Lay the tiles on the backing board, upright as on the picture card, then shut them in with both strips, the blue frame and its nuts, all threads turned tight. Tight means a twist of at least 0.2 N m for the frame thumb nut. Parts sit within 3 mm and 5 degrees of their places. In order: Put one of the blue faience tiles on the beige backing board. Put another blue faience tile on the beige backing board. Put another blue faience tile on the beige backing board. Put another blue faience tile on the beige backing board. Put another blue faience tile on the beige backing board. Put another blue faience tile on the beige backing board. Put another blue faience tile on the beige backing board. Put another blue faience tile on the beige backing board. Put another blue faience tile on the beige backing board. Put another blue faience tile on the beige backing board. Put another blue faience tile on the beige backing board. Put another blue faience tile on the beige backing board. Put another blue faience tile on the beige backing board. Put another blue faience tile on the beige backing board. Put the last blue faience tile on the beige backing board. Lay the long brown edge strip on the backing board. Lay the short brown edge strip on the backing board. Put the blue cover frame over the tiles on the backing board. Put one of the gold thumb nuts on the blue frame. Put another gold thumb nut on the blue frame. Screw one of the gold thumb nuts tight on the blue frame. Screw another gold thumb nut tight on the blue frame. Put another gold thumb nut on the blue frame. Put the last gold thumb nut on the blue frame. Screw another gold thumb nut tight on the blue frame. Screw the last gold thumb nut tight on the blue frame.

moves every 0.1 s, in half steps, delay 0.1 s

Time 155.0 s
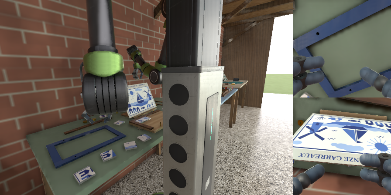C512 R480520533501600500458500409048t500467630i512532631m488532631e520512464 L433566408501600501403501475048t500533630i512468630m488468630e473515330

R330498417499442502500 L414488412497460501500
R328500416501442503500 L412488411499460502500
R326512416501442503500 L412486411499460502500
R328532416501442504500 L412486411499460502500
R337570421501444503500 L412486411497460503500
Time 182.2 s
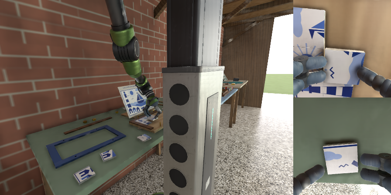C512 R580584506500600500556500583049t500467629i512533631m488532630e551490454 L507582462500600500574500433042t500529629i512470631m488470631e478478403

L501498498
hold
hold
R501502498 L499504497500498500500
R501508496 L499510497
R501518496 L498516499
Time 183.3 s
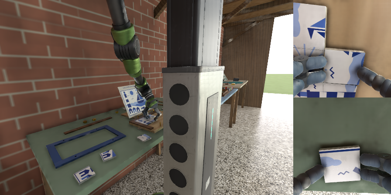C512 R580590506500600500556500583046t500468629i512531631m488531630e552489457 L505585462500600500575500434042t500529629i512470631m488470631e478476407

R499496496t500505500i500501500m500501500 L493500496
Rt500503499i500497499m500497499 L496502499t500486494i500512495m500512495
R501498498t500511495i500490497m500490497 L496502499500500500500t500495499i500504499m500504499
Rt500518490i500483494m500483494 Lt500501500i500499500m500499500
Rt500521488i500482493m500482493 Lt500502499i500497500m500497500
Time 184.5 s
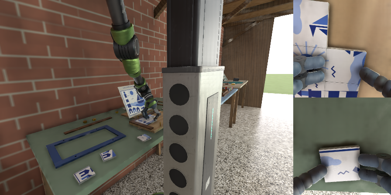C512 R580589506500600500556500583042t500471629i512530631m488530631e552489457 L505585462500600500575500434047t500532629i512468631m488468631e478476407

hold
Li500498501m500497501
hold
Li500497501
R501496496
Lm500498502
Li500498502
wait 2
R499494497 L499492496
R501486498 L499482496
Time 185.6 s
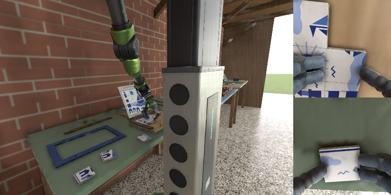C512 R580589506500600500556500583042t500471629i512530631m488530631e552489457 L505585462500600500575500434048t500532629i512467631m488467631e478476407

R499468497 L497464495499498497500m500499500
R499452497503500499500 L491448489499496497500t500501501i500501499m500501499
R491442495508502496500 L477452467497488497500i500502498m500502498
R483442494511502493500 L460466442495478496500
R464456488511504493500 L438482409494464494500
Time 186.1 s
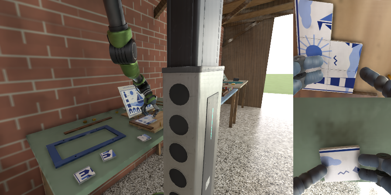C512 R580582506501600501556498583042t500471629i512530631m488530631e549490452 L503577460501600499577499436049t500533629i512467632m488467632e474482396

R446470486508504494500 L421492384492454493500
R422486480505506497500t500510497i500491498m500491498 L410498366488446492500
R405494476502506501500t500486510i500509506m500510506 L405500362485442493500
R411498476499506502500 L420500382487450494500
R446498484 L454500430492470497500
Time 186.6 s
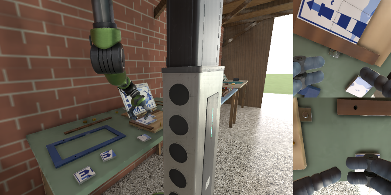C512 R566575503505600507559492580009t500488622i512515626m488515626e541492438 L485575435508599493594490467049t500533630i512468631m488468631e467491364

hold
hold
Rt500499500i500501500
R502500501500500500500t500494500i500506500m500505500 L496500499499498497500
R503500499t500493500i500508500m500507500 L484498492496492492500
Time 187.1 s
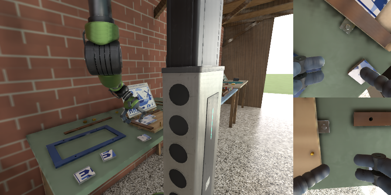C512 R559575502505600506560492579034t500474630i512524631m488525631e540492435 L480575427511599491597488480049t500533630i512468631m488468631e467492355

R509502499 L468498481493484489500
R524506504499502502500 L450498455491472489500
R542512512497504503500 L433500424487462489500
R565520520495506503500 L420502395484452492500
R580526525494506504500 L412502375480446495500
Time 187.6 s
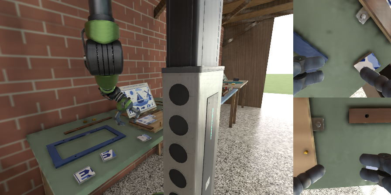C512 R563577503504600505561494579047t500467630i512532631m488532631e541492438 L471575420520597488598479497049t500533630i512468631m488468631e468492351

R588528528494508504500 L409504364479442499500
R584526526494508504500 L412504360480440502500
R569520521 L419506360482444504500
R552516515497504501500 L424508364485446506500
R533510509 L432508365490452511500
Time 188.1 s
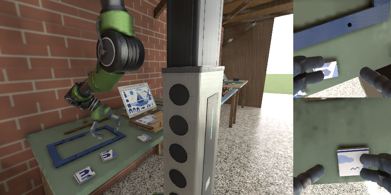C512 R582583509500600501566499575048t500467630i512532631m488532631e553489457 L449576387530595487586480547049t500533630i512468631m488468631e485489347

R518504504 L442508366493454515500
R506500502 L458508369499462521500
L474508377506470527500
L494514394510482533500
L510526421509494537500
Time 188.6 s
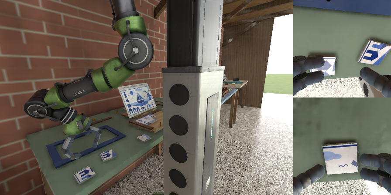C512 R586584510500600500567500575048t500467630i512532631m488532631e555488460 L438578358519598497568489572049t500533630i512468631m488468631e492488362

L521534450503504535500
L517532474498506525500
L508522488
L502512494499504504500
L499504497
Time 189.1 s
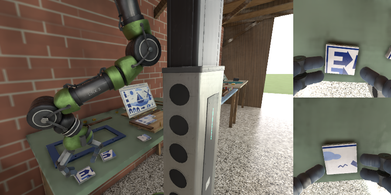C512 R586584510500600500566500575048t500467630i512532631m488532631e555488459 L441583350500600500570500572049t500533630i512468631m488468631e496486370

hold
hold
hold
L501500498
R501500498
R501502498 L499504497
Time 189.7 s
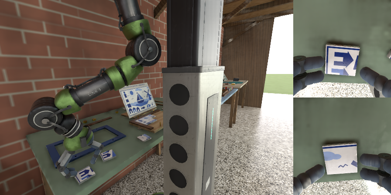C512 R586584510500600500566500575048t500467630i512532631m488532631e555488459 L441584350500600500570500571049t500533630i512468631m488468631e496486370

R499506496 L497508497
R499516496 L497520497
R499526496 L499528496
R499526497 L499528497
R499518497t500502500i500497500m500498500 L499520497t500497500i500503500m500503500
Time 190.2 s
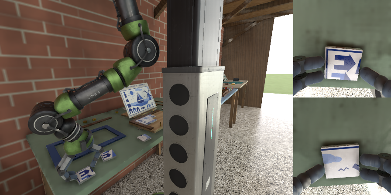C512 R586588510500600500567500575048t500467630i512532631m488532631e556487461 L440588350500600500570500571049t500533630i512468631m488468631e494487369

Rt500504500i500495500m500495500 Lt500495500i500505500m500505500
R501500498t500505500
Rt500503499i500498499m500498499 Lt500498499i500501500m500501500
R499498497t500504498i500498499m500498499 L501498498t500496498i500503499m500502499
R499498497t500505498i500496498m500496498 Lt500495498i500504499m500504499
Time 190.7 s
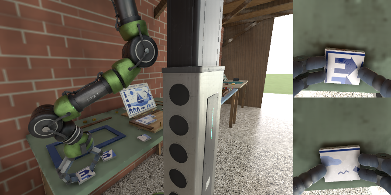C512 R586589510500600500566500575043t500470629i512530631m488530631e557487462 L440589349500600500570500571043t500530629i512470631m488470631e493487369

Lt500495498
Rt500505499i500495499m500495499 Lt500494498i500505498m500505498
Rt500506498
Rt500507497i500494498m500494498 Lt500493498i500506498m500506498
Rt500508497 Lt500492497
Ri500493498
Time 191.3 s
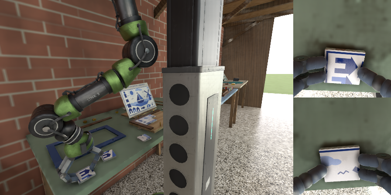C512 R586589510500600500567500575042t500470629i512530631m488530631e557487462 L440589350500600500570500571042t500530629i512470631m488470631e493487369

Rt500509497m500493498 Lt500491497i500507498m500507498
L498502499
Rt500510496i500492497m500492497 Lt500490496m500508498
Lt500489495i500508497m500508497
Rt500511495i500491497m500491497
Lt500488495i500509497m500509497
Rt500512495i500490497m500490497
L501496498t500487494i500510496m500510496
Rt500514494i500489496m500489496 L499488497
L494470500501496498500t500486494i500511496m500511496
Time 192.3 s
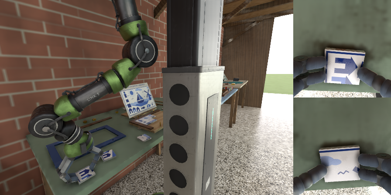C512 R586589510500600500567500575042t500470629i512530631m488530631e557487462 L440589350500600500571500571042t500530629i512470631m488470631e493487368

L480446504501488492500
Rt500515493i500488496m500488496 L467434510502486488500t500485493i500512495m500512495
L462446525501496484500
Rt500516492i500487495m500487495 L468470544498514482500t500484492i500513495m500513495
L482490566492538485500
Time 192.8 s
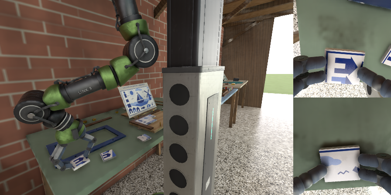C512 R586589510500600500567500575042t500470629i512530631m488530631e557487462 L435578353508600500567495574042t500530629i512470631m488470631e493487366

Rt500517492i500486495m500486495 L498500582489558488500t500483492i500514495m500514495
L517502588489576494500
Rt500518491i500485494m500485494 L531502589492586497500t500482491i500515494m500515494
L548498582499596502500
Rt500519490 L560496573507602504500t500480490i500516494
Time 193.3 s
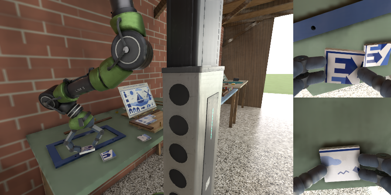C512 R586589510500600500566500575042t500470629i512530631m488530631e557487462 L437577372510598485595495531042t500530629i512470631m488470631e489489350

L571494564513610505500
L579494561516616503500t500480489m500516493
L582494557517622499500
L583496554518624498500
L581498553516626495500
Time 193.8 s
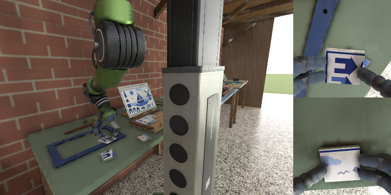C512 R586589510500600500566500575042t500471629i512530631m488530631e557487462 L453576387496600492583499444042t500529629i512470631m488470631e482488333

L583500554515628494500
L582500557512628496500
L580500557510628497500
L576500557507624498500
L573500559504622499500
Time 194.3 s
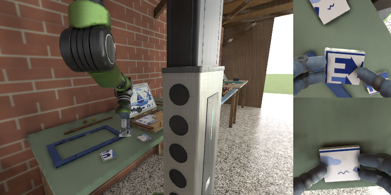C512 R586589510500600500566500575042t500471629i512530631m488530631e557487462 L472576401497600506497506400042t500529629i512470631m488470631e465489333

L570500562502618501500
L569498564499616502500
L564498566499612504500
L562498567498610506500
L560500567498608506500
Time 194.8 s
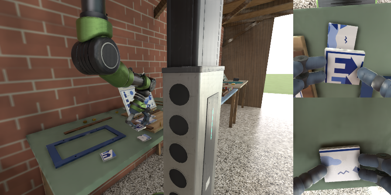C512 R586589510500600500566500575042t500471629i512530631m488530631e557487462 L488576416502600507418505444042t500529629i512470631m488470631e463491348

L559498569498608506500
L557498568498606506500
L557498570498606506500
L551502566498600506500
L546508562501590504500
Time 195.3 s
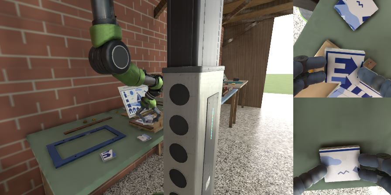C512 R586589510500600500567500575042t500471629i512530631m488530631e557487462 L502576432501600502403500526042t500529629i512470631m488470631e469492359

L536516548499572502500
L523528533499552502500
L511530518498530499500
L504524508498514499500
L499514502
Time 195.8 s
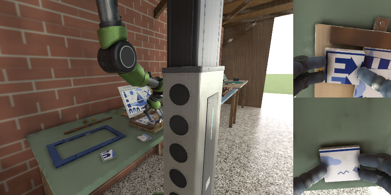C512 R586589510500600500566500575042t500471629i512530631m488530631e557487462 L508581442499600500425499566042t500529629i512470631m488470631e474491366

L499508497501502498500
hold
Lt500479489i500517493m500517494
hold
hold
L499512496
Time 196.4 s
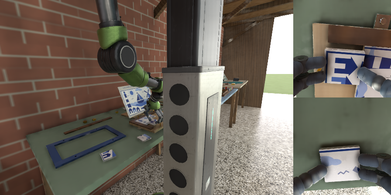C512 R586589510500600500566500575042t500471629i512530631m488530631e557487462 L508582442501600500426501568042t500530629i512470631m488470630e474491366

L497520495
L498526493
L496530492
L496528494t500476487i500517494m500517496
L495522496501496504500t500475486i500517494
